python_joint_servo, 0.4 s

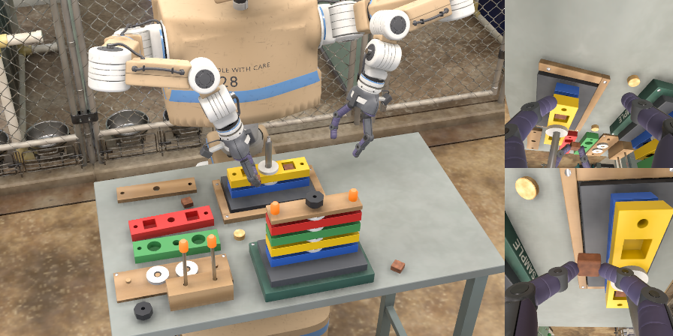R joints 116 19 -100 107 -60 18 9, 372 -45 969, 3 35 -94, -100 8 -1, 20, tips 0 -19 146, 0 18 146. L joints 131 51 -107 133 -60 21 20, 333 193 999, 14 -36 -92, 94 35 0, 70, tips 0 43 146, 0 -43 147. Torso joints 446. Base. Camera 1748 -357 2168, -75 17 -64, 22 97 -1
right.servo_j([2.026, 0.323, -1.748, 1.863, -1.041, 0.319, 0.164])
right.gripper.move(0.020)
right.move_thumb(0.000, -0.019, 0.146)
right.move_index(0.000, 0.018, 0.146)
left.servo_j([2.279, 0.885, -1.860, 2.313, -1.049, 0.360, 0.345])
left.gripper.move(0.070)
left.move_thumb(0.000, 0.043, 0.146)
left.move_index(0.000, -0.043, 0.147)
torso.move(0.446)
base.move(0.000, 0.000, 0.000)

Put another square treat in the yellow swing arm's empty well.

right.servo_j([2.041, 0.374, -1.689, 2.076, -1.045, 0.301, 0.264])
right.gripper.move(0.005)
right.move_thumb(0.000, -0.010, 0.143)
right.move_index(0.000, 0.005, 0.142)
left.servo_j([2.334, 1.114, -1.899, 2.312, -1.174, 0.350, 0.313])
